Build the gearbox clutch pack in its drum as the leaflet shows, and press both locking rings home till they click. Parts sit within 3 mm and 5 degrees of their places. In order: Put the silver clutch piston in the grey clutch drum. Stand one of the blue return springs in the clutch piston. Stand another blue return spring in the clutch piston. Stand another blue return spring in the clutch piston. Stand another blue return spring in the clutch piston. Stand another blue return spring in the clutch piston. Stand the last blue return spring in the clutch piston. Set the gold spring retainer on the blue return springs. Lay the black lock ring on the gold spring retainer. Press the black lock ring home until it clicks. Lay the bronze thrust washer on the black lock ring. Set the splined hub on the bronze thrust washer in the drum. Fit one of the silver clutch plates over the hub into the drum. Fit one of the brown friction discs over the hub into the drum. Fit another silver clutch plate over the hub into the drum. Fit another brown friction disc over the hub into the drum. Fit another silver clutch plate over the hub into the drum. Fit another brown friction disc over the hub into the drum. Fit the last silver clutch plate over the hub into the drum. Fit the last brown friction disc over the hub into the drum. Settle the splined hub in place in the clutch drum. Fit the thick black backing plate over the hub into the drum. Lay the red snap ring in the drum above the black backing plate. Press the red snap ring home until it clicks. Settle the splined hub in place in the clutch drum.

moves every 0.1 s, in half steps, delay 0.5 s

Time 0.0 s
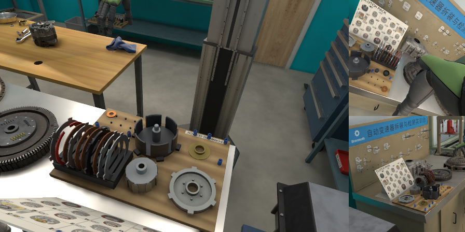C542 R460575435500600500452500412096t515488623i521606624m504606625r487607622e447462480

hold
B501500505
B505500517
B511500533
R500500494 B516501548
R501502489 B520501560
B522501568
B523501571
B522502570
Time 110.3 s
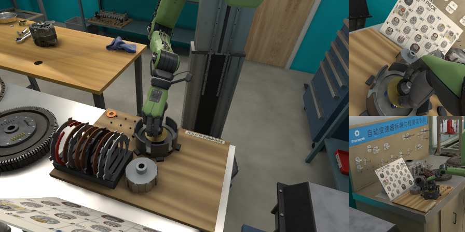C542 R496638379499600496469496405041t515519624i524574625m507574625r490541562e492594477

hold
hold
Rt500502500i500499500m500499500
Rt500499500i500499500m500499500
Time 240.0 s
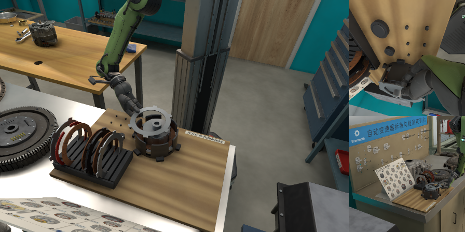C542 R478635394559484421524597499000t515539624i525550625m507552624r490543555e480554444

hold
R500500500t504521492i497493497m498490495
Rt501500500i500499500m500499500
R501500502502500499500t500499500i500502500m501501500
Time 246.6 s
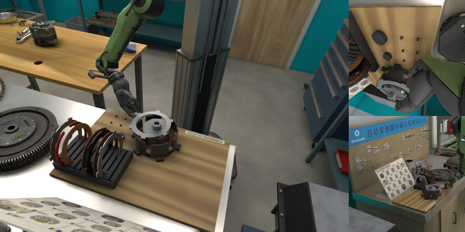C542 R474636401563487424513599494044t515507625i515590625m506543574r490540566e483557444

R512502490t501508498i501491498m500500499r500500499
R503500497t500502500i500497500m500500501r500500501
Rt500507498i501493498m500501500r500500499
Rt501520494i502481494m500500498r500500498
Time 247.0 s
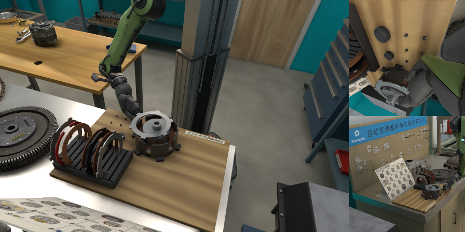C542 R477638397565488425508599491023t515521625i515574625m506543574r490540566e484558444

Rt499503500i499498500m500501500r499500500
Rt499498502i499503503m500500501r500500501
Rt499496502i499505502m500500501r500500501
Rt501506498i501494498m500500497r500500497
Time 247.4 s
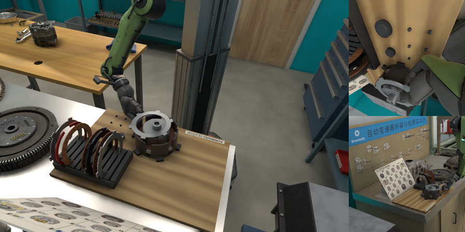C542 R479638395565487425509599490010t516528624i516564625m506543574r490540566e484558444

Rt501510497i501490497r500500497
Rt500502501i500500501m500500501r500500501
R500500500t499494502i499507502
R501500497502500499500t500499500i500502500m500500502r500500502
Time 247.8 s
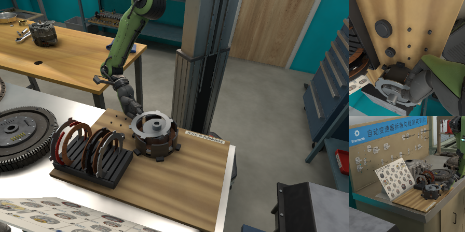C542 R479638395565487425509599490004t515534624i516561625m506544574r490540566e484557444

R506498494505500494500t501510497i502490497m500500497r500501498
R514496491507502489500t502519493i503482493r500500497
R517496488508502487500t502518494i503484494m500500497r500500497
R519494488507500489500i502486494m500500497r500500497
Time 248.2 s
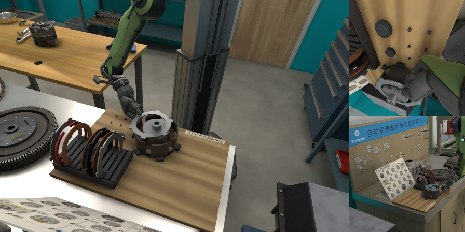C542 R479638395565487425508599490000t515538623i516556624m506544573r490540564e484557444

R520494485504498492500t502515494m500500497r500500497
R521496481t501514494m500500497
R512500490m500500497r500501497
R506500494
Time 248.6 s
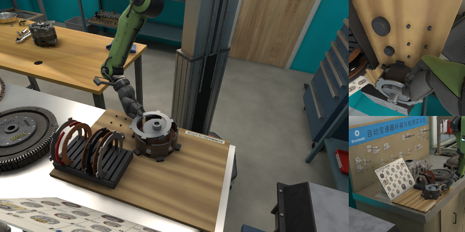C542 R481638394564487424513599494000t516541622i517553623m506544571r490541563e482556444

R502502499m500500497r500501497
R502504499500500500500
R502506499500502500500
R501508502500502500500t503516494i503485494m500501498r500501499
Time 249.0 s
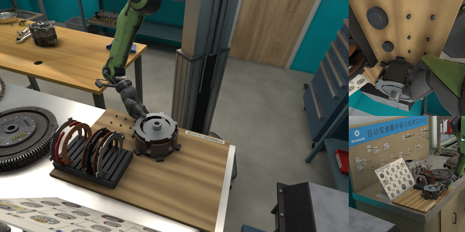C542 R484637391563486424517598497000t515541623i517554624m506544567r490540560e480554445

R499506503500502500500
Rt503518492i502487494r500501499
hold
hold
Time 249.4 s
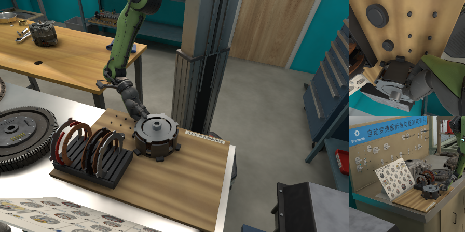C542 R484638391563486424517598497000t515541623i517553623m506544564r490542557e480554445

R499500498508500499500t503520492i502489495
R499498498516502499500
R499500498515502501500
R501504497512500505500
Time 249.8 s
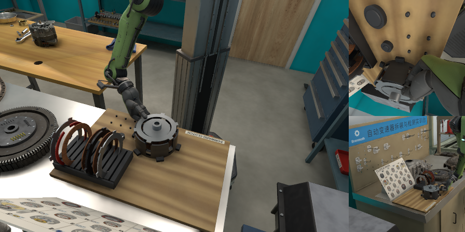C542 R484638391562486423517598496000t515539624i517551623m506545563r490543556e482555445

R501506497508500506500
R501508497502500506500t504520492i502490496
Ri502491496
Ri501493497
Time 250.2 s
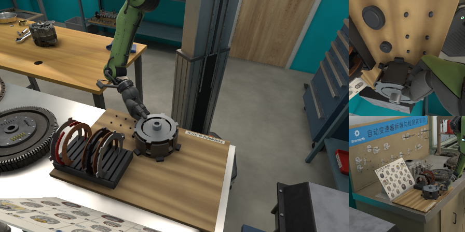C542 R484638391562492422517598504000t514539623i517551623m506545563r490543555e478551447

Rt505522491i502488494
R497498503t505520492i502486494
hold
R496506501497500505500
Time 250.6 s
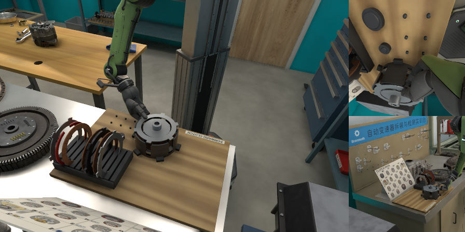C542 R485639391562496421514599506000t515537624i517550623m506545563r490543555e476550447

R494516500500500513500
R493516498510500518500
R493510498520500523500
R494504500524502524500i501490495
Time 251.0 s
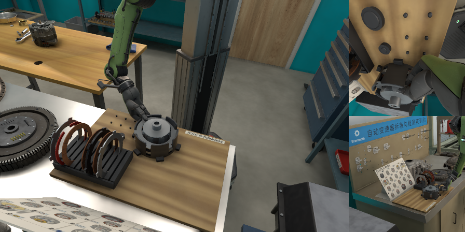C542 R485640390562496421514599506000t515541623i518553624m506545563r490543555e476550447

R497502503522502522500
R497502503512500513500
R497502505506500505500
hold
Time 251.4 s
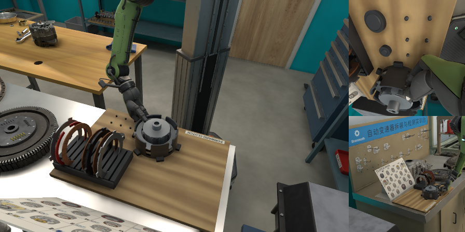C542 R484642390562505422504599510000t515538624i518550623m506545563r490543555e476549448

R497502503
Rt504517493i501492496
R497498503t501506498i500497499
R495496506502498499500t500499500i500501500
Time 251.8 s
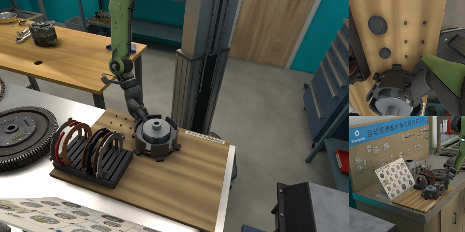C542 R484643391560522423492597522000t515539624i517550624m506545563r490543555e469540448

R490496509t500497500i500502500
R487496512500498500500t500496500i500502499
R488496514499498498500i500502499
R485496517499498498500t501497500
R481488519499494498500
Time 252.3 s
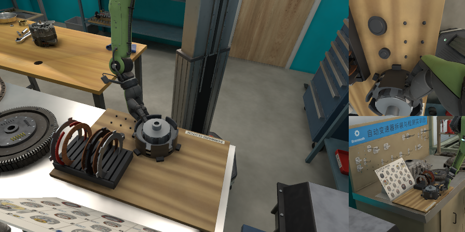C542 R484642391560523423492597522000t515539624i517551624m506545563r490543555e468539448

R480474515499486496500t500499500
R482450510497478490500i499502501m500501503r500498504
R485434507496470487500i499503501m500499506r500497506
R487432506496470487500i499504501m500497506r500497507
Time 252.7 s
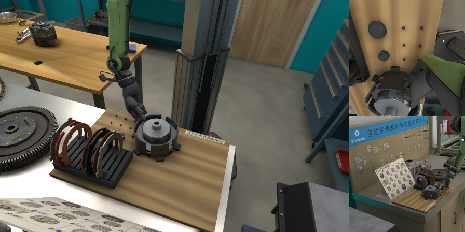C542 R482642394561523424492597523001t514535624i517556624m506545563r490543555e468538449

R492442507498474488500m500499506r500499506
R497464505499484492500i500502501m500501504r500500504
R499486503m500501504r500501503
R501498502m500500503
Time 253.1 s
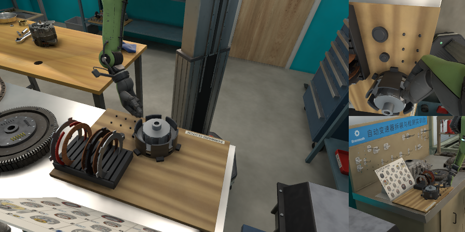C542 R478634397570518431494598520003t515533624i516557624m507545564r490542558e463531446

hold
Rt500499500
Rt500495501i500507501m499500504
Rt500482503i499521503m499502521
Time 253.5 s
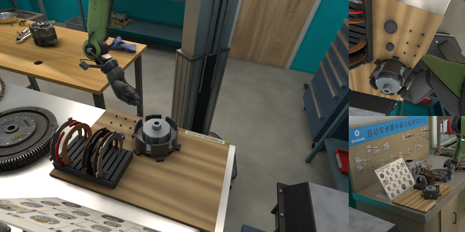C542 R477624398581513443498598519004t515533624i516560625m507544571r490540564e461525442

R500500500t500467501i502534501m498523542
Rt501462498i505535497m499555545
Rt501471496i506524495m501554528
Ri506512497m502540508
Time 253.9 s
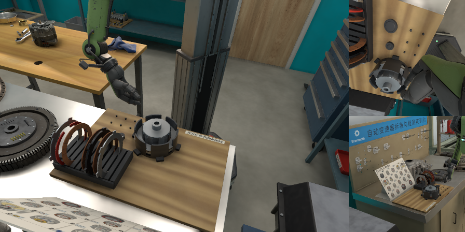C542 R477623398581512443498598519006t514532624i516562626m506544575r490540566e461525442

Ri504505499m502517500
hold
hold
Rm500501500
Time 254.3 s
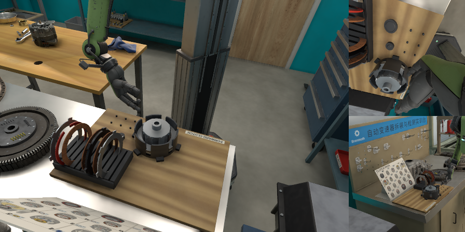C542 R477623398581512443498598519076t515497625i519598626m504579623r490540566e461525442

hold
hold
hold
R494500489510512493500t500513502i500493501m500492500
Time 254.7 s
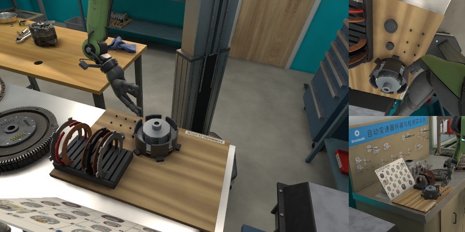C542 R477623398581512443498598519096t515487623i524606624m507606625r490540566e461525442

R486502477520524485500t500518502i500488501m500488500
R480500471529532480500i500486501m500488500
R477498467536536480500t500511500i500488500m500488500
R479494467540536481500t500511500i500488500m500488500
R480492469542534480500t500513500i500489500m500488500
R480492469542536480500t500512500i500488500m500488500
R480492469540536481500t500510500i500488500m500488500
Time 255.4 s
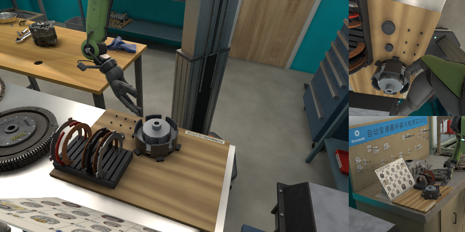C542 R475624396577512437505597525086t515498625i524599625m507599625r490540566e461526441

R481490468541534483500t500509500i500488500m500488500
R481490466541534485500t500509500i500487500m500488500
R481488466541536485500t500510500i500487500m500488500
R481488468541536483500t500511500i500494500m500489500
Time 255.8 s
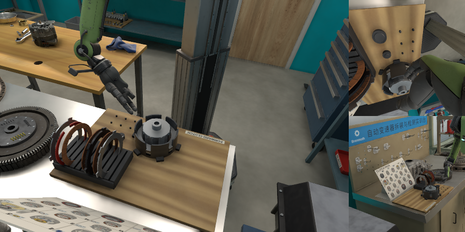C542 R470623388561522424528584547056t515513625i524583625m507584625r490540566e460524436

R484486469541536485500t500505500i500494500m500494500
R484484469542536487500t500505500m500496500
R484482469540536487500t500505498i499495499m500497499
R484482469541536489500t500502500i500499500m500499500
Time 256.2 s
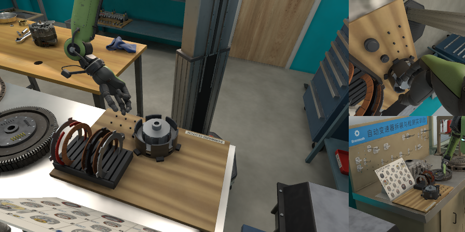C542 R465622381544540420551563559029t515525625i524568626m507569625r490540566e460522429

R486480469541536489500
R487480471539538492500
R487478471539538492500
R488476470539540492500
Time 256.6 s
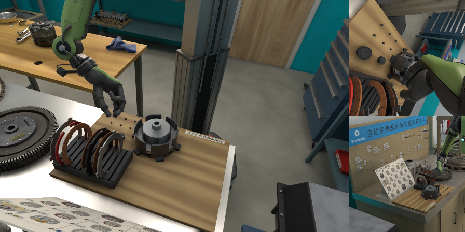C542 R460619374527562427575535557009t515534625i524558626m507559626r490540566e460518420

R488474470537540492500
R490474469537542492500
R491474471538544494500
R491472471536544495500
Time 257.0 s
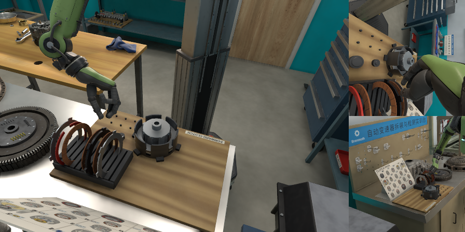C542 R457616369515578440589516543007t515536625i524558626m507558625r490540566e461516415

R489470472536544495500
R492470473534544495500
R493472477530540497500
R495478483524534497500
